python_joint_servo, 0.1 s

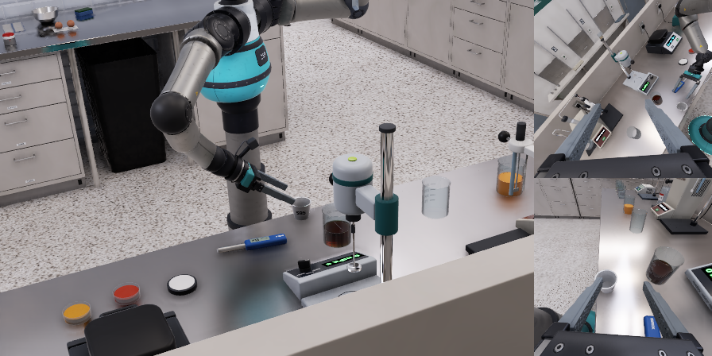R joints 36 78 -124 130 -72 -48 -65, 196 -168 104, 68 46 -58, 56 -83 0, 74. L joints 74 46 -24 116 -74 88 -30, 367 65 568, 27 -78 -56, -91 -2 -42, 80. Torso joints 488. Camera 829 -1704 980, -36 82 -45, 92 38 -7
right.servo_j([0.627, 1.354, -2.171, 2.264, -1.263, -0.831, -1.133])
right.gripper.move(0.074)
left.servo_j([1.286, 0.798, -0.412, 2.019, -1.290, 1.531, -0.523])
left.gripper.move(0.080)
torso.move(0.488)

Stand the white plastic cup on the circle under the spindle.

right.servo_j([0.559, 1.299, -2.141, 2.238, -1.289, -0.807, -1.180])
left.servo_j([1.290, 0.796, -0.413, 2.016, -1.289, 1.533, -0.522])
torso.move(0.487)
